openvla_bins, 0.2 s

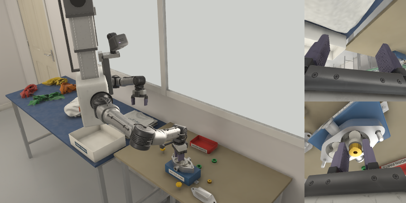R 159 322 1693, 6 89 45, -35 -40 85, 30. L -96 16 2185, 0 99 12, 91 5 -42, 94. Base. Camera 1173, -6 -89 -45

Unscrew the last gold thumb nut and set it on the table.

128 128 128 133 209 168 80 128 128 128 128 128 128 255 128 128 128
